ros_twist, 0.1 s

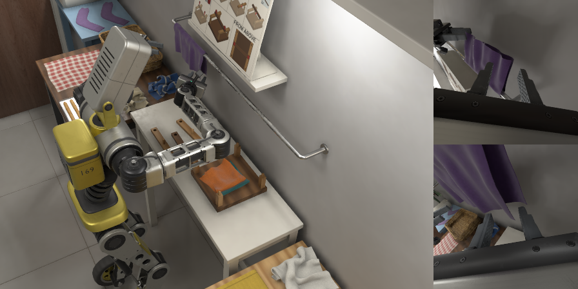R 502 213 270, 67 70 -24, 66 -72 -24, 44. L 447 483 268, 70 -71 0, 71 70 0, 44. Base. Camera -246 -1232 1485, 36 61 -70, 87 -49 1

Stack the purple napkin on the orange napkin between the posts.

right_twist: {linear: {x: -0.002, y: 0.004, z: 0.005}, angular: {x: 0.00, y: 0.00, z: 0.00}}
right_gripper: {position: 0.044}
left_twist: {linear: {x: 0.000, y: 0.000, z: 0.000}, angular: {x: 0.00, y: 0.00, z: 0.00}}
left_gripper: {position: 0.044}
cmd_vel: {linear: {x: 0.000, y: 0.000}, angular: {z: 0.00}}
